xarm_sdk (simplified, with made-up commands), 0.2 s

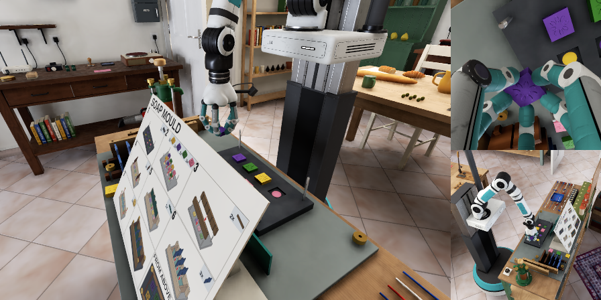R 466 98 124, -1 -1 -100, 99 16 -1, 33, tips 0 -24 147, 22 -7 147, 14 20 146, -14 20 146, -22 -7 146. Base. Camera 782 674 441, -43 -74 -52, -86 50 0
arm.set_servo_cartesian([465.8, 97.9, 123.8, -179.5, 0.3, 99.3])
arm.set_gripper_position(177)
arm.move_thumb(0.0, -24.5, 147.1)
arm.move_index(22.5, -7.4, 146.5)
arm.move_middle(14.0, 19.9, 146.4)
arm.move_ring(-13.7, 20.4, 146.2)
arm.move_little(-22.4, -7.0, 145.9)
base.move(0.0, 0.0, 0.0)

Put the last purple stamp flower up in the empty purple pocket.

arm.set_servo_cartesian([482.4, 162.4, 111.0, -179.4, -0.2, 94.5])
arm.set_gripper_position(96)
arm.move_thumb(0.0, -12.3, 141.2)
arm.move_index(7.6, -3.9, 138.8)
arm.move_middle(8.7, 6.4, 139.6)
arm.move_ring(-7.7, 8.4, 140.2)
arm.move_little(-9.4, -3.9, 139.1)
base.move(0.2, -0.1, 0.0)
